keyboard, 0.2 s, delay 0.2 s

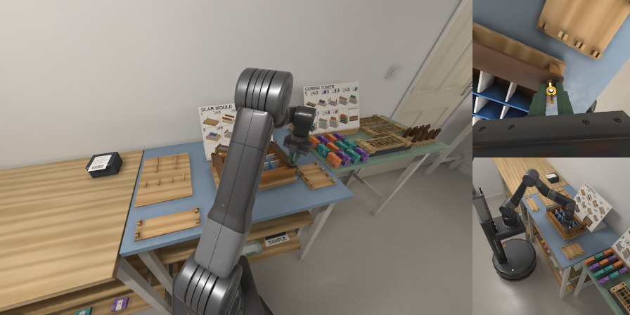R 263 517 619, 0 100 0, 73 0 -69, 15. Base. Camera 1490, 0 62 78, 100 0 0

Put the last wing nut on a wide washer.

> z35
